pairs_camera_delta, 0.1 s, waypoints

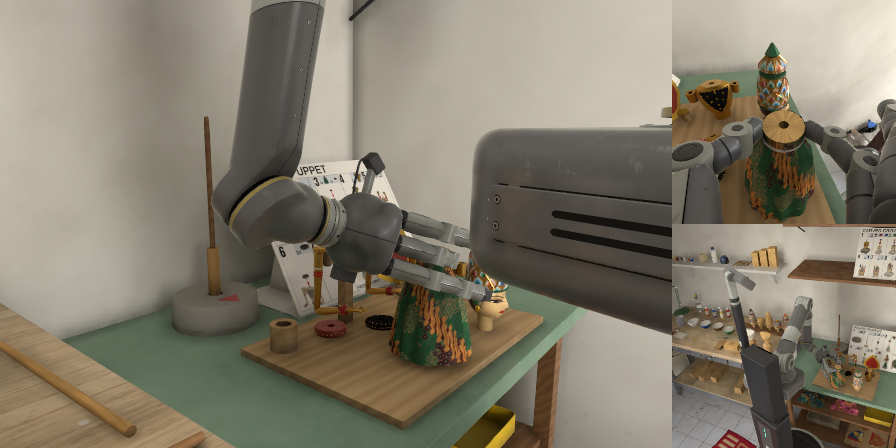R 133 41 731, 79 24 57, 55 16 -82, 39, tips 0 -33 175, 30 103 173, 0 30 178, -30 101 173. Base. Camera 347, 0 -98 -19

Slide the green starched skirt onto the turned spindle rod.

position x=-24 y=-49 z=-14 rotation rx=-0.5 ry=-0.2 rz=-0.1 grip=-14 thumb thumb_x=+0 thumb_y=+12 thumb_z=-4 index index_x=+0 index_y=-4 index_z=+3 middle middle_x=+0 middle_y=-20 middle_z=-7 ring ring_x=+0 ring_y=-6 ring_z=+3
